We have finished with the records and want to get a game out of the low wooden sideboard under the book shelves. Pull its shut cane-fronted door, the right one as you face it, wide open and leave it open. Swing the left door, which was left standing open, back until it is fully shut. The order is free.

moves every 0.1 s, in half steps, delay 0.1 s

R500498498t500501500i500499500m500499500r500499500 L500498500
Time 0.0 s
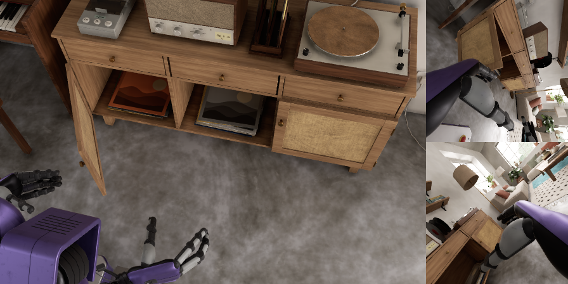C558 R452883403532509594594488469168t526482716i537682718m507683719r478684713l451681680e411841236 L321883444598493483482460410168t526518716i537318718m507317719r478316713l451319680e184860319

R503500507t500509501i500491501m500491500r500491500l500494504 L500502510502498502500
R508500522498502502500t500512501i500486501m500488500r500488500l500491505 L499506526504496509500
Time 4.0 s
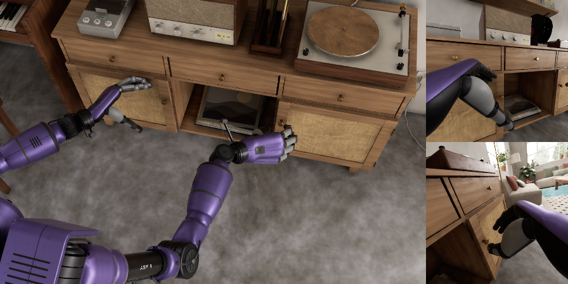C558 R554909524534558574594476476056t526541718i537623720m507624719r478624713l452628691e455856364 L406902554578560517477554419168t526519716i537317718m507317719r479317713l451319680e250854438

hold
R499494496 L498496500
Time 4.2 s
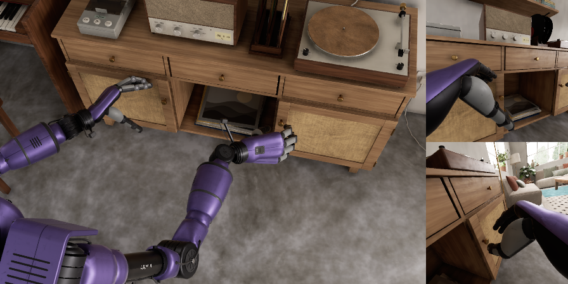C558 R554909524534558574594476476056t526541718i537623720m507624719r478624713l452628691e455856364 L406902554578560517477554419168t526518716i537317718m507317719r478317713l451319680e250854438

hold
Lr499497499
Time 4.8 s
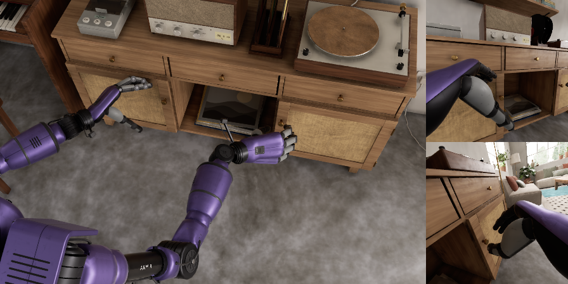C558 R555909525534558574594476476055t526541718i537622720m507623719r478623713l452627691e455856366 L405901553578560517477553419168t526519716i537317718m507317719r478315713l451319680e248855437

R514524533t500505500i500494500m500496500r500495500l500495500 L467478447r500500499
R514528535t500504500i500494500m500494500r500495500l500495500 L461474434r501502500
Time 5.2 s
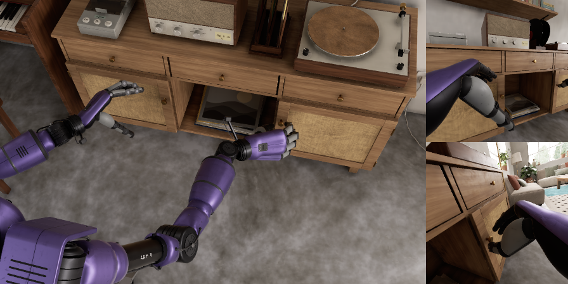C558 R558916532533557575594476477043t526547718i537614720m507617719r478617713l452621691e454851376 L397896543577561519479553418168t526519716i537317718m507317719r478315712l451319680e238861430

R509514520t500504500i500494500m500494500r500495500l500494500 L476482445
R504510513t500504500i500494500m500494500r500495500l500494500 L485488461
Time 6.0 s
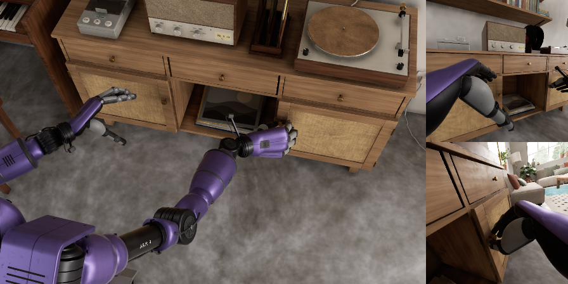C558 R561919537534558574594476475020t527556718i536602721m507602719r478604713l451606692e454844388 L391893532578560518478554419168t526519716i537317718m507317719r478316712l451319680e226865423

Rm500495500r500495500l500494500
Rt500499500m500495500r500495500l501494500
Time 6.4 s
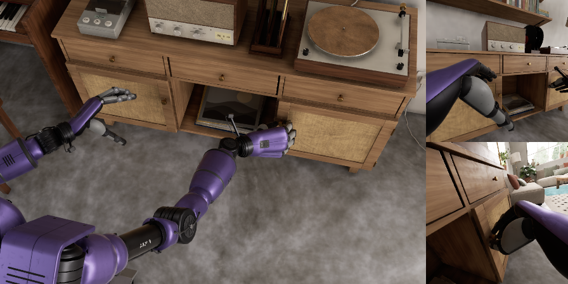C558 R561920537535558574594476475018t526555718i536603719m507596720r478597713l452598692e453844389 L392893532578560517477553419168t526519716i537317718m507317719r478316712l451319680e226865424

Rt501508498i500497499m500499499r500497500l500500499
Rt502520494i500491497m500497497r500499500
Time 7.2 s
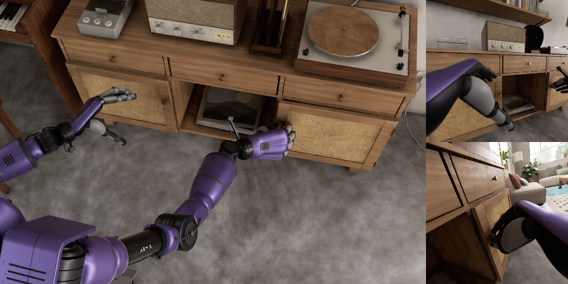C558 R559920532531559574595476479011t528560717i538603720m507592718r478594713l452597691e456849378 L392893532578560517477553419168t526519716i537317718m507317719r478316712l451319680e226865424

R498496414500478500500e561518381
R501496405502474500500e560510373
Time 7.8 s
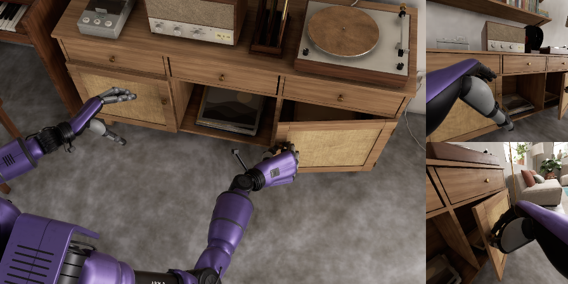C558 R559920502512560579597476503010t527560717i538603720m507591718r478593713l452596691e475850333 L392893532578560517477553419168t526519716i537317718m507317719r478316712l451319680e226865424

R516496422500478500500
R517496428498480502500
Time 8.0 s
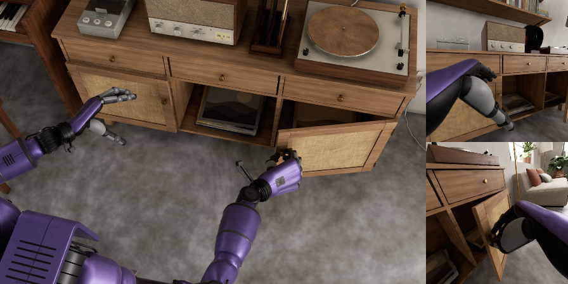C558 R560920493506560580596476511010t528560717i538603720m507591718r478593713l452596691e479847324 L392893532578560517477553419168t526519716i537317718m507317719r478316712l451319680e226865424

R518496436498482502500t501531489i498479492m500497499
R516496446498486500500
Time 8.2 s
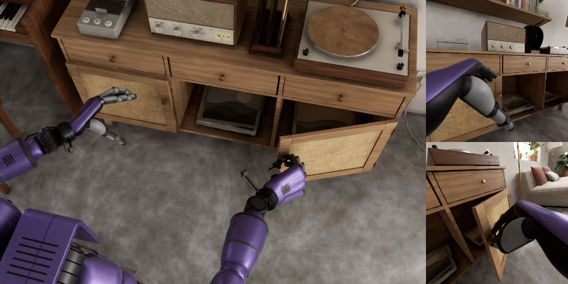C558 R561920486501561579596476517010t527560717i538603720m507591718r478593713l452596691e483843317 L392893532578560517477553419168t526519716i537317718m507317719r478316712l451319680e226865424

R512496455500490500500
R507498473500492500500
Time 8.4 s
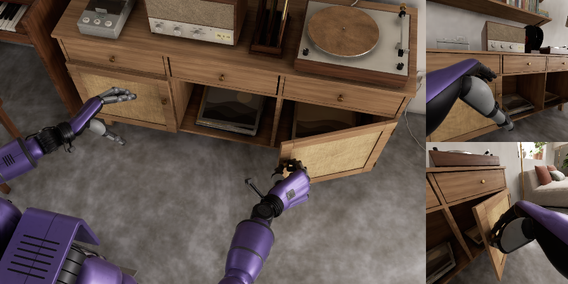C558 R563920481498561579595476521010t527560717i537603720m507590718r478593713l452596691e483842313 L392893532578560517477553419168t526519716i537317718m507317719r478316712l451319680e226865424

Rt501530489
Rt501527491i498480493m500499500
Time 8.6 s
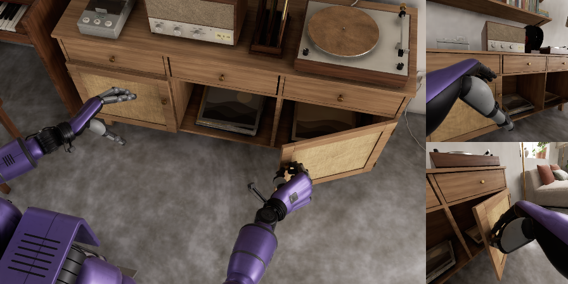C558 R563920480496561579594476523010t527560717i537603720m507590718r478593713l452596691e483842312 L392893532578560517477553419168t526519716i537317718m507317719r478316712l451319680e226865424

Rt500526491i498481493
Rt500525492i498482494
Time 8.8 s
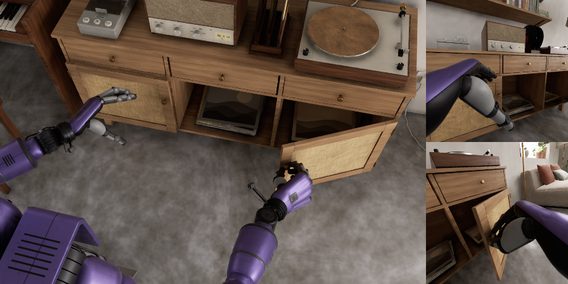C558 R563920480497561579594476522010t527560717i537603720m507591718r478593713l452596691e483842312 L392893532578560517477553419168t526519716i537317718m507317719r478316712l451319680e226865424

R499496496t500512497i500492498
R499494492t500499500i501500500m501500500
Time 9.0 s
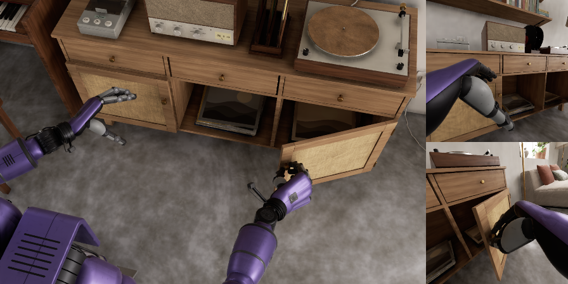C558 R563920480497561579594476522011t527560718i537603720m507591718r478593713l452596691e484842312 L392893532578560517477553419168t526519716i537317718m507317719r478316712l451319680e226865424

R501490486t500498500i500501500m500502500r500502500l500502500
R502484480t500497500i500502500m500503500r500504500l500504500
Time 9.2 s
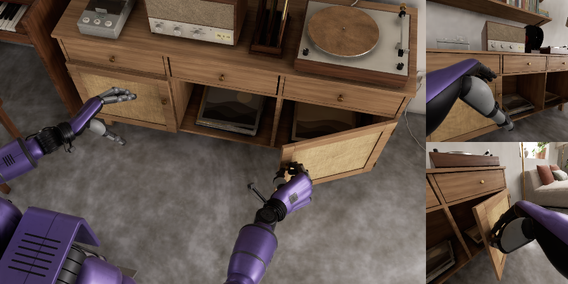C558 R563919479497561579594476522013t527559718i538605720m507592718r478593713l452596691e484841310 L392893532578560517477553419168t526519716i537317718m507317719r478316712l451319680e226865424

R496480467500500500500t500496500i500503500m500504500r500505500l500505500 L498496498
R486482455500500498500t500492500i500509499m500513500r500512499l498515500
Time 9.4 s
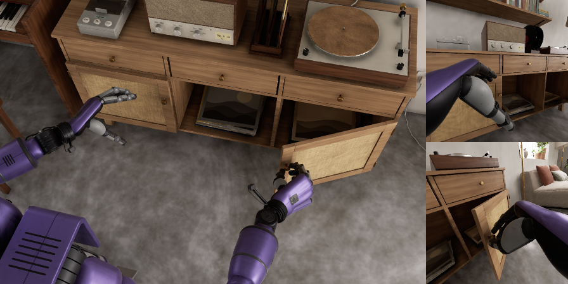C558 R563917476498561579594476522017t527557718i537606720m507594718r478596713l452599691e486839306 L392893532578560517477553419168t526519716i537317718m507317719r478316712l451319680e226865424

R455494457501500494500t500485500i500516499m500521500r500520500l500522500e472520462
R423508465502502490500t500485500i499516499m500516499r501516499l500519501e441548467
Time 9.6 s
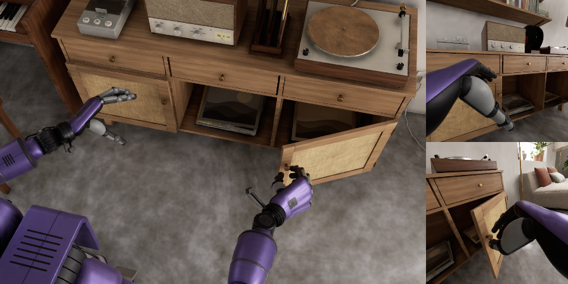C558 R559915471499562579594474521032t527551718i537614719m507605718r478606712l451611691e484839299 L392893532578560517477553419168t526519716i537317718m507317719r478316712l451319680e226865424

R402518472502504488500t500490500i499509500m500518501r500515500l501515500e420566471
R395516473503504486500r500510500e407572475
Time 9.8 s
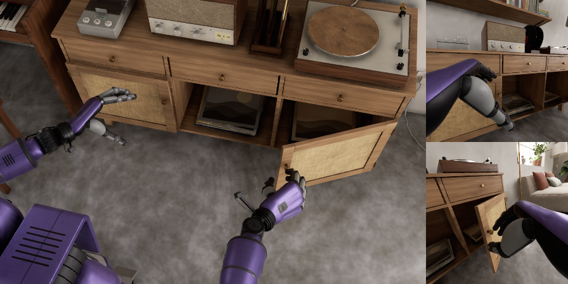C558 R549917467505562578593469519051t527541718i537623719m507615718r479616712l452622691e477844294 L392893532578560517477553419168t526519716i537317718m507317719r478316712l451319680e226865424

R398516493503504486500l500505500
R406514523503504484500
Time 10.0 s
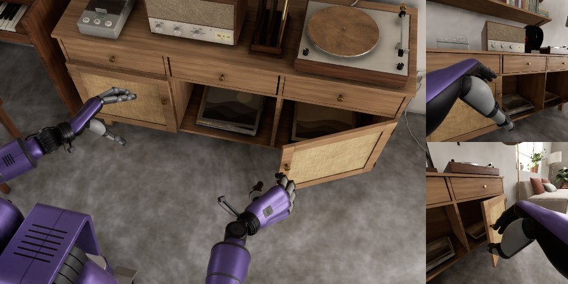C558 R538919465511562577591463517056t527541718i536623719m507622719r478622712l452626691e468850290 L391893532578560517477554419168t526519716i537317718m507317719r478316712l451319680e226865424

R428512562501502486500t500501500
R455508591502502490500
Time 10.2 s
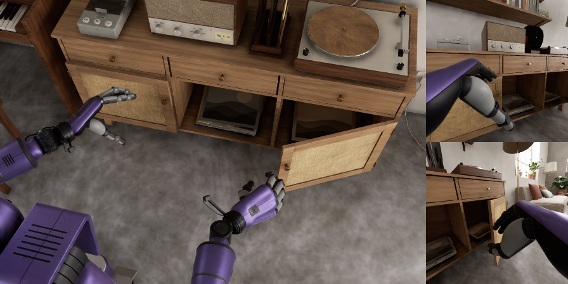C558 R530920471517562577589457515056t527541718i536622719m507622719r478623712l451627691e460857295 L391893532578560517477553419168t526519716i537317718m507317719r478316712l451319680e226865424

R470502606499502492500
R475500605498502491500
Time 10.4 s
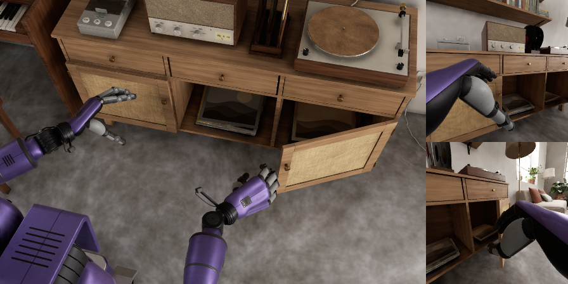C558 R527921483520561577587453514055t527541718i536622719m507623719r478623712l451627691e456862307 L391893532578560517477553419168t526519716i537317718m507317719r478316712l451319680e226865424

R476498605498504491500
R476500605496504491500
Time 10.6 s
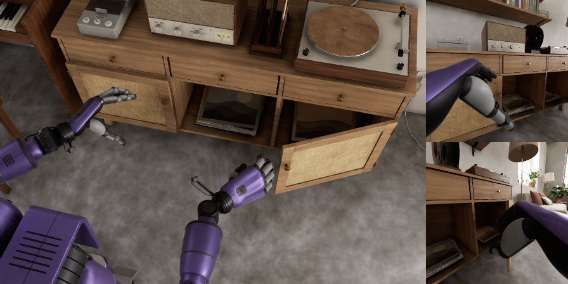C558 R525921495524560576586450513055t527541718i536622719m507623719r478623712l451627691e453864319 L391893532578560518477553419168t526519716i537317718m507317719r478316712l451319680e226865423

R475500605496504491500
R477496604496504491500
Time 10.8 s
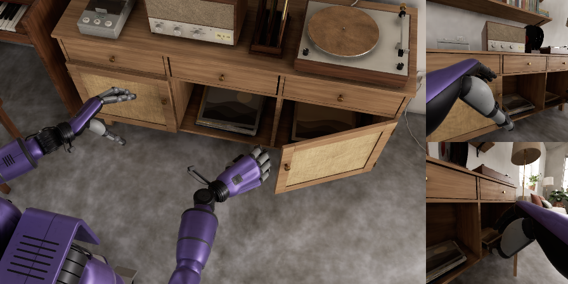C558 R523922506528560575584446512055t527542718i536622719m507623719r478623712l451627691e450866332 L391893532578560518477553419168t526519716i537317718m507317719r478316712l451319680e226865423

R492498600494504491500
R520498591492506488500
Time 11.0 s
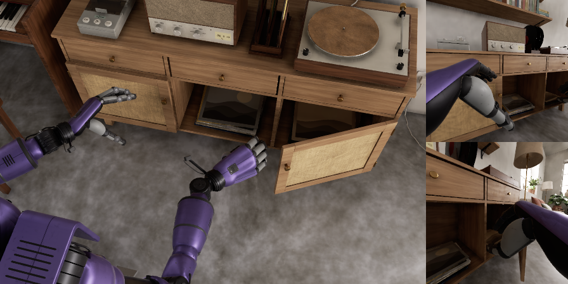C558 R522922518532560573581443511055t527542718i536622719m507623719r478623712l451627691e447866345 L391893532578560518477553419168t526519716i537317718m507317719r478316712l451319680e226865423

R550498568494506491500
R576496540495504493500
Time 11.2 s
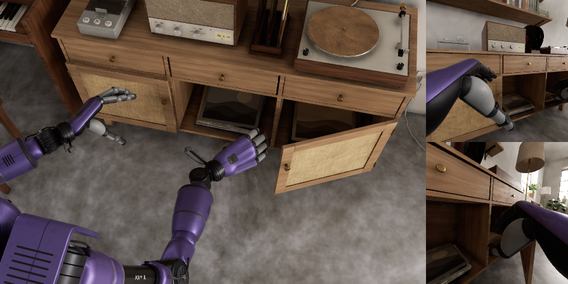C558 R527922526537560571579439510055t527541718i536622719m507623719r478623712l451627691e447863357 L391893532578560518477553419168t526519716i537317718m507317719r478316712l451319680e226865423

R579496511495502495500
R568496486494502497500
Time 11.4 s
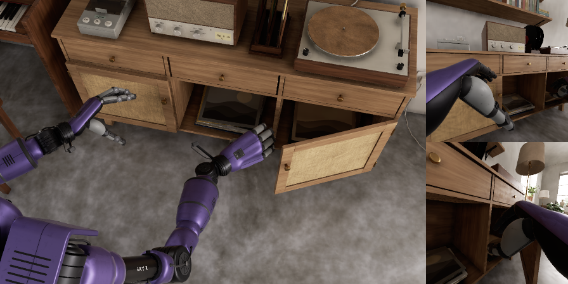C558 R537922529539560570577437511055t527542718i536622719m507623719r478623712l451627691e450859363 L391893532578560518477553419168t526519716i537317718m507317719r478316712l451319680e226865423

R546496460e523488498
R525498440498504502500e516502468
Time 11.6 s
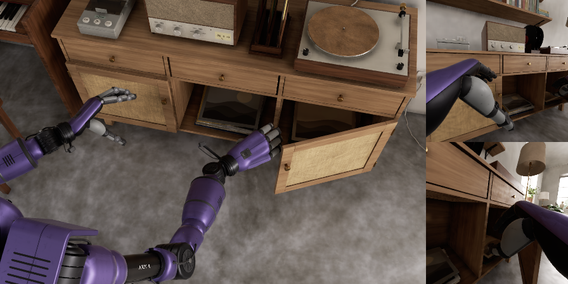C558 R542922525539561569577437511055t527542718i536622719m507623719r478623712l451627691e453858361 L391893532578560517477553419168t526519716i537317718m507317719r478316712l451319680e226865424

R518500426500504500500
R518498424502504498500
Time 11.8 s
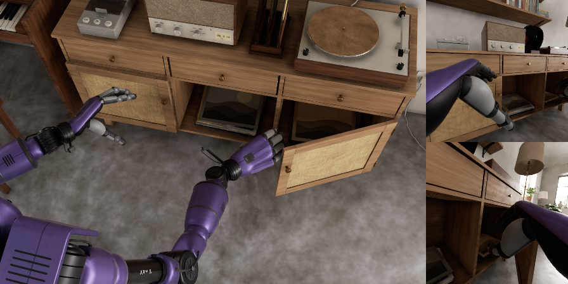C558 R544922517540561568577438511055t527542718i536622719m507623719r478623712l452627691e455860353 L392893532578560517477553419168t526519716i537317718m507317719r478316712l451319680e226865424

R523500417502504498500
R531498408500506500500
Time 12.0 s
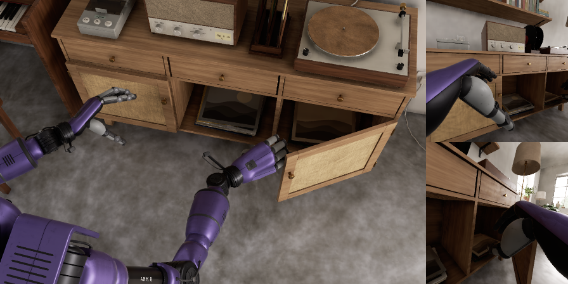C558 R547922508541561568577437509055t527542718i536622719m507623719r478623712l452627691e456861345 L392893532578560517477553419168t526519716i537317718m507317719r478316712l451319680e226865424

R538498403500506500500
R544498404502504498500e523494443
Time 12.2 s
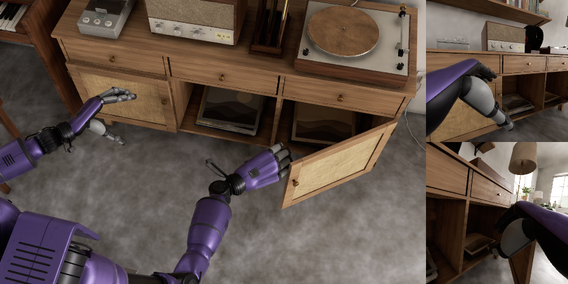C558 R550922500542562566578438508055t527542718i536622719m507623719r478623712l452627691e456862340 L392893532578560517477553419168t526519716i537317718m507317719r478316712l451319680e226865424

R548500405502504498500e526490448
R552500406500506498500e523488453
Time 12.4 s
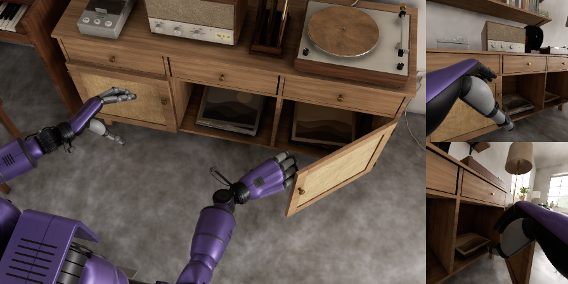C558 R556921487544561566578438506055t527542718i536622719m507623719r478623712l452627691e460861327 L392893532578560517477553419168t526519716i537317718m507317719r478316712l451319680e226865424

R556498409500506498500
R559496411500506500500
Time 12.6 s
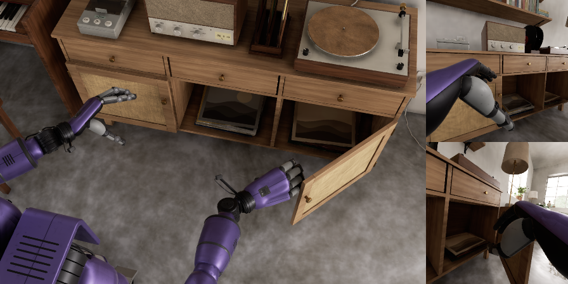C558 R562921477545561565578437504055t527542718i536622719m507623719r478623712l452627691e463859320 L392893532578560517477553419168t526519716i537317718m507317719r478316712l451319680e226865424

R563498414500506500500
R564496416500506498500
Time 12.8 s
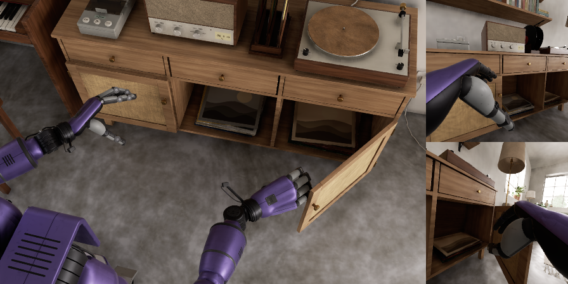C558 R569921468546561564578438503055t527542718i536622719m507623719r478623712l452627691e465857314 L392893532578560517477553419168t526519716i537317718m507317719r478316712l451319680e226865424

R568496419500508498500
R571496422500508500500e523482486
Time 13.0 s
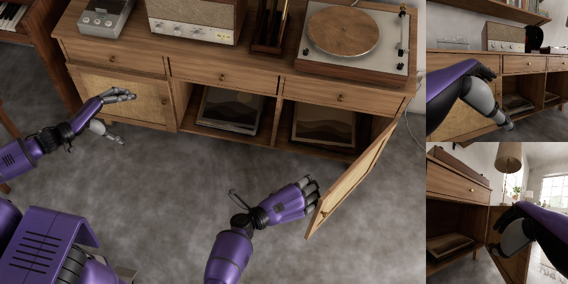C558 R577921459548561564578437501055t527542718i536622719m507623719r478623712l452627691e467855309 L392893532578560517477553419168t526519716i537317718m507317719r478316712l451319680e226865424

R575494424500508500500e526480491
R575494426500508498500e523482496
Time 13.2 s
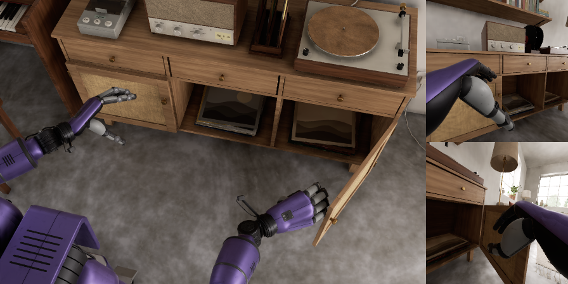C558 R585920451549561563578438499055t527542718i536622719m507623719r478623712l452627691e471852305 L391893532578560517477553419168t526519716i537317718m507317719r478316712l451319680e226865424

R574496428498508498500
R578494431498508500500
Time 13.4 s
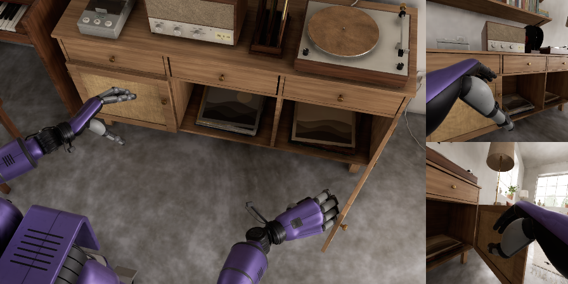C558 R594920443551560562578437498055t527542718i536622719m507623719r478623712l452627691e473849303 L391893532578560517477553419168t526519716i537317718m507317719r478316712l451319680e226865424

R579492433500508500500
R581494436498508500500
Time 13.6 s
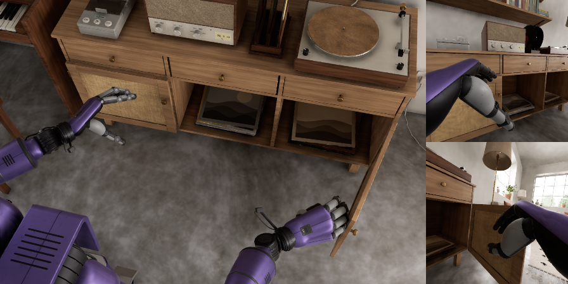C558 R603919436551560561578437496055t527542718i536622719m507623719r478623712l452627691e476847302 L391893532578560517477553419168t526519716i537317718m507317719r478316712l451319680e226865424

R583496436498508500500
R584494440498508498500e528482534
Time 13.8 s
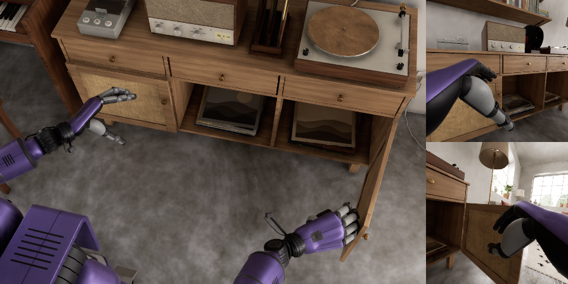C558 R612919429552561560578438495055t527542718i536622719m507623719r478623712l452627691e479844302 L391893532578560517477553419168t526519716i537317718m507317719r478316712l451319680e226865424

R581494446498510498500e529482542
R580494452498510500500
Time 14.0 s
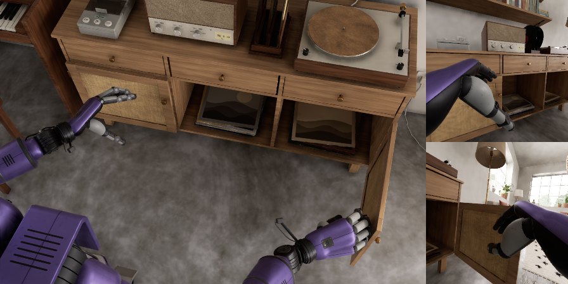C558 R622919423554560559577437493055t527542718i536622719m507623719r478623712l452627691e483841304 L391893532578560517477553419168t526519716i537317718m507317719r478316712l451319680e226865424

R573496459498508502500
R563496465498508500500
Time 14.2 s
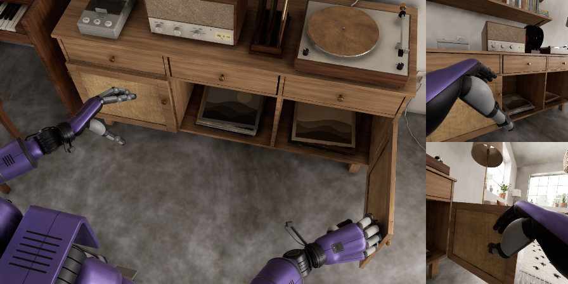C558 R630919418554560559578438492055t527542718i536622719m507623719r479623712l452627691e486838308 L391893532578560517477553419168t526519716i537317718m507317719r478316712l451319680e226865424

R554498473498508500500
R549498478496508499500
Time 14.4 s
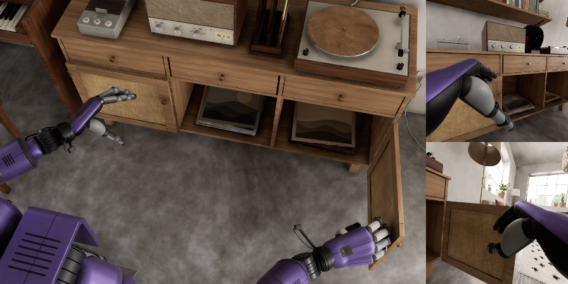C558 R637919415555560558578438491055t527542718i536622719m507623719r479623712l452627691e489837312 L391893532578560518477553419168t526519716i537317718m507317719r478316712l451319680e226865424

R542496481496508499500
R534496482
